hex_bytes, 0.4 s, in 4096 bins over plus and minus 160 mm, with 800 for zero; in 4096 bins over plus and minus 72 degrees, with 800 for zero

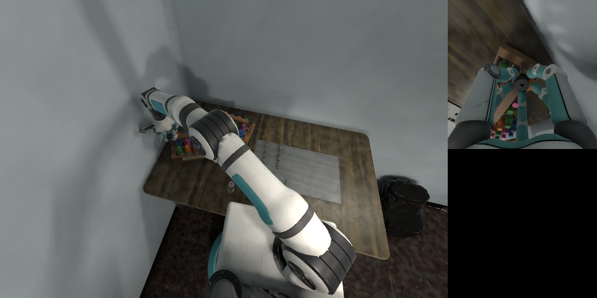R -280 762 541, 0 100 0, 27 0 96, 34, tips 0 -26 146, 25 -8 146, 14 19 146, -15 20 146, -24 -8 146. Base. Camera 923, 0 86 52, 100 0 0

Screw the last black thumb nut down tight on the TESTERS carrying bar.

7FB7FB7E18017FD748C748008008007EE801800800800800800800800800800800800800800
